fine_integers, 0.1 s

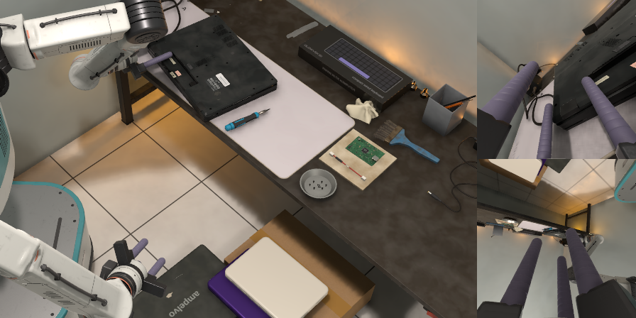R 473 -185 160, 22 79 -57, -70 -28 -66, 48. L 433 611 62, 83 55 3, 49 -71 -50, 83. Camera 648 -1043 1582, 1 62 -78, 100 2 3
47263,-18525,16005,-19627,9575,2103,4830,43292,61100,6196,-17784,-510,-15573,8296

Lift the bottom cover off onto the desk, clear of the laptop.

47252,-18536,16019,-19625,9567,2096,4830,43371,61120,7001,-18180,-561,-15377,7353
